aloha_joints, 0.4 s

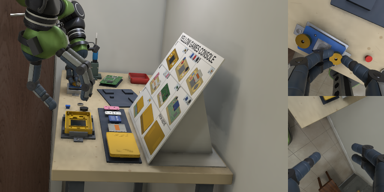R joints -12 -5 105 9 -112 13, 455 -122 189, 44 10 -89, 90 -3 44, 59, tips 0 -38 145, 12 38 147, -12 38 147. L joints 75 7 65 34 -93 56, 235 561 43, -1 2 -100, 71 -70 -2, 13, tips 0 18 144, 12 -13 145, -12 -12 146. Torso joints 832. Base. Camera 761 -966 443, -17 95 -26, 97 20 9
[1.304, 0.125, 1.143, 0.586, -1.628, 0.982, 0.10, 0.000, 0.018, 0.144, 0.012, -0.013, 0.145, -0.012, -0.012, 0.146, -0.216, -0.089, 1.837, 0.158, -1.962, 0.233, 0.47, 0.000, -0.038, 0.145, 0.012, 0.038, 0.147, -0.012, 0.038, 0.147, 0.832, 0.000, 0.000, 0.000]

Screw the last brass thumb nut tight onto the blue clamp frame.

[1.169, 0.258, 0.962, 0.086, -1.909, 0.126, 0.00, 0.000, 0.003, 0.138, 0.012, -0.002, 0.141, -0.012, 0.001, 0.140, -0.216, -0.089, 1.837, 0.158, -1.963, 0.233, 0.47, 0.000, -0.039, 0.145, 0.012, 0.039, 0.146, -0.012, 0.039, 0.146, 0.832, 0.000, 0.000, 0.000]
